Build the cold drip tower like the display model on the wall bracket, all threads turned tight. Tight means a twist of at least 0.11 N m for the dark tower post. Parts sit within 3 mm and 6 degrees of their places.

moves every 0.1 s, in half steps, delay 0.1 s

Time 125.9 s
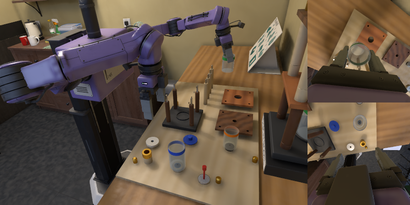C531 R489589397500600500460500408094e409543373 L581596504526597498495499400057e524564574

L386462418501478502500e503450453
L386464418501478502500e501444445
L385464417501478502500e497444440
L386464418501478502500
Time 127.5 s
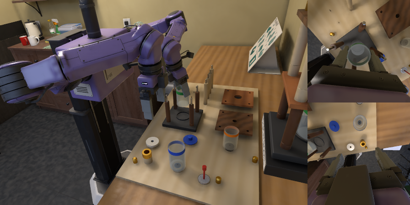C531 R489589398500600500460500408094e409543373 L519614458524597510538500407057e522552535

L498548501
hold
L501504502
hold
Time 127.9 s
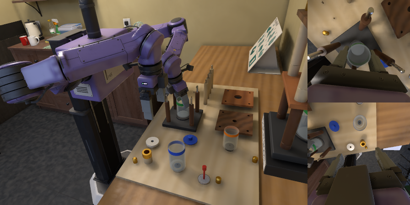C531 R489589397500600500460500408094e409543373 L519626458524597510537500407057e524559534

hold
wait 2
L501500502
L499502503
L498504501
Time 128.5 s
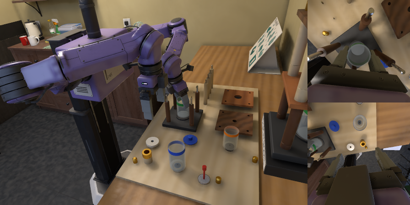C531 R489589397500600500460500408094e409543373 L519626458524597509537500407057e524559534

L498506501
L500508500
L500510500
L500510500
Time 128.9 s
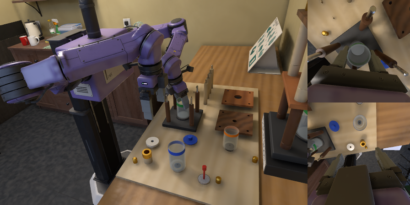C531 R489589397500600500460500408094e409543373 L519627459524597510537500407057e524559534

L500510500
L500508500
hold
hold
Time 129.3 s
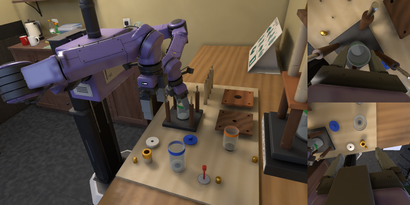C531 R489589397500600500460500408094e409543373 L519629459524597509537500407057e524560534

L500502500500500500518
hold
hold
hold
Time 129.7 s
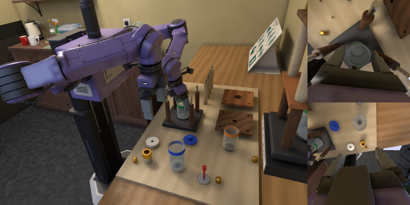C531 R489589397500600500460500408094e409543373 L519629458524597509537500407075e524560534

L498496501
L498476501
L501448502e498472508
L509412504498498501500e496454517
L521390510497492502500e496446527
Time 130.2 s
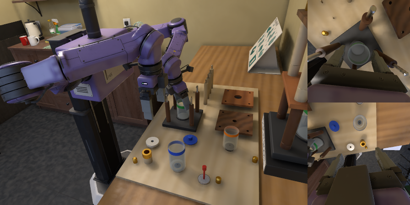C531 R489589397500600500460500408094e409543373 L519625459524597509537500407075e524558534

L554400525495482503500e499454543
L585426541493472507500e505474561
L609460552489464509500e511498569
L621480556488460510500e511510566
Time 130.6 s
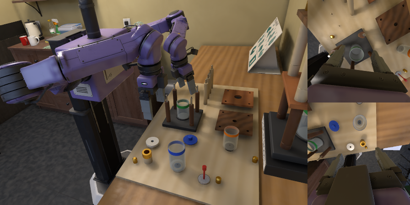C531 R488589397500600500460500408094e409543373 L527608462521597508546498411075e523550541

L623492559488458510500e509514558
L624494561490456511500e506514546
L623494559490456511500e504514536
L623500559492458510500e505522523
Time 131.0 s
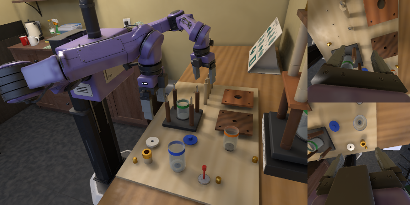C531 R489589398500600500460500408094e409543373 L549605473512599505567495426075e525552553

L621518556492460510500
L615540555492460510500
L598570546494466509500
L581594538497472507500
